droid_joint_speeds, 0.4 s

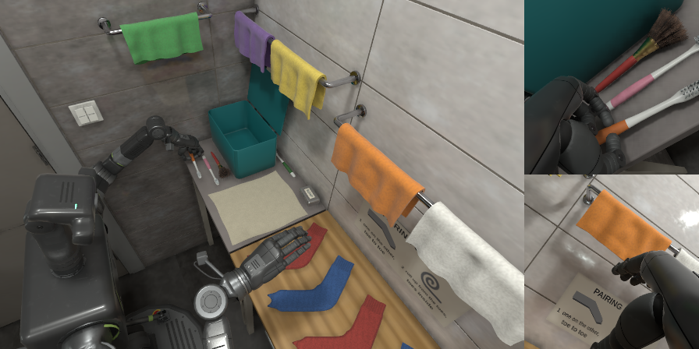R joints 89 60 -59 138 -163 70 -108, 532 -170 1093, 81 14 -57, 56 8 82, 96, tips 15 -12 123, 21 106 124, 4 106 125, -13 107 122, -28 104 102. L joints 16 62 23 108 64 -87 6, 455 490 861, 0 0 -100, -100 -1 0, 2, tips 18 -34 106, 19 -57 108, 6 -44 64, -10 -42 57, -22 -41 53. Torso joints 172. Base. Camera 310 -476 1755, 30 61 -73, 90 -44 0

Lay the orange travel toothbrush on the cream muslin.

[0.00, 0.00, 0.00, 0.00, 0.00, 0.00, 0.00, 0.00, 0.000, 0.000, 0.000, 0.000, 0.000, 0.000, 0.000, 0.000, 0.000, 0.000, 0.000, 0.000, 0.000, 0.000, 0.000, 0.31, 0.12, -0.33, 0.15, 0.04, -0.07, 0.31, 1.00, 0.000, 0.000, 0.000, 0.000, 0.000, 0.000, 0.000, 0.000, 0.000, 0.000, 0.000, 0.000, 0.000, 0.000, 0.000, 0.000, 0.000, 0.000, 0.000]
